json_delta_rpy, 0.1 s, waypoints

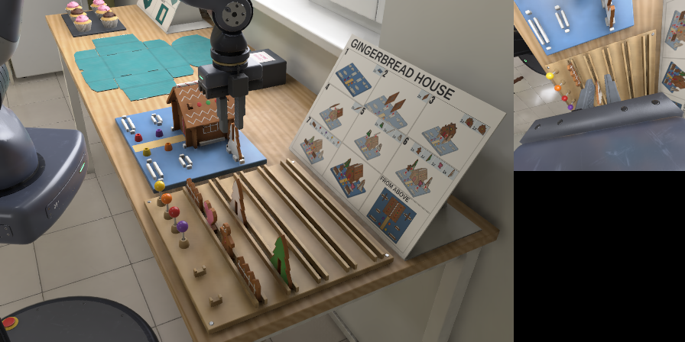R 468 147 153, -1 0 -100, 86 51 -1, 22. Base. Camera 578 -691 620, -6 82 -57, 100 8 1

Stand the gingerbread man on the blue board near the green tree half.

{"arm": {"position": {"x": 2.3, "y": -27.4, "z": 1.1}, "rotation": {"roll": 0.3, "pitch": -0.5, "yaw": 0.0}}, "base": {"forward": -0.4, "left": 0.1, "turn_left": 0.0}}
